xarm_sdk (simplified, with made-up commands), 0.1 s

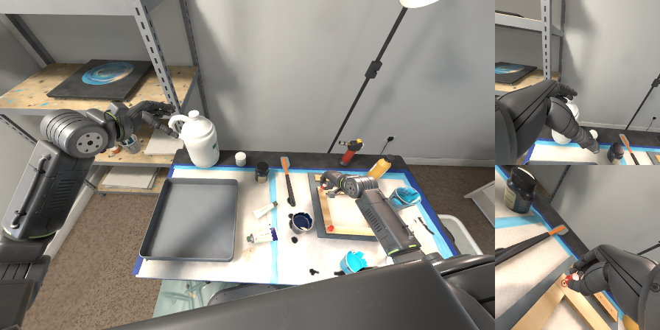R 456 -401 88, 7 0 -100, 100 -1 7, 8, tips 13 30 105, 20 50 105, 6 51 105, -9 36 47, -18 35 43. L 536 114 439, 16 -76 -63, -99 -12 -11, 81, tips 13 10 103, 18 -89 104, 3 -89 105, -11 -90 102, -24 -88 86. Base. Head -10 53. Camera 120 -9 754, 60 -11 -79, -18 -98 0
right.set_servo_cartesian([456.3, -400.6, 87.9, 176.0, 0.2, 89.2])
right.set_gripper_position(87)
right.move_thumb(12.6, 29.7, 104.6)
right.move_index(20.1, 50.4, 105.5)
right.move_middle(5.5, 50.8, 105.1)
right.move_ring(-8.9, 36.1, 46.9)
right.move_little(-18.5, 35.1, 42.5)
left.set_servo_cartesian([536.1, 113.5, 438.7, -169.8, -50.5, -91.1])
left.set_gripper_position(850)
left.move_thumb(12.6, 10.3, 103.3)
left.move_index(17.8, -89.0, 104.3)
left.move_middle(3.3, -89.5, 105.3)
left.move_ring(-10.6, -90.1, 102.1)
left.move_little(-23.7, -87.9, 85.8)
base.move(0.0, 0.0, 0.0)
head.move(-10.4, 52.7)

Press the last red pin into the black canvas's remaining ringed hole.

right.set_servo_cartesian([456.3, -399.8, 80.0, 176.0, 0.2, 89.2])
right.set_gripper_position(0)
right.move_thumb(13.7, 42.0, 100.4)
right.move_index(19.3, 44.0, 102.9)
right.move_middle(5.2, 45.6, 102.6)
right.move_ring(-8.6, 35.8, 47.0)
right.move_little(-18.1, 35.2, 42.4)
left.set_servo_cartesian([536.3, 113.5, 438.5, -169.8, -50.5, -91.1])
base.move(-0.1, -0.1, 0.0)
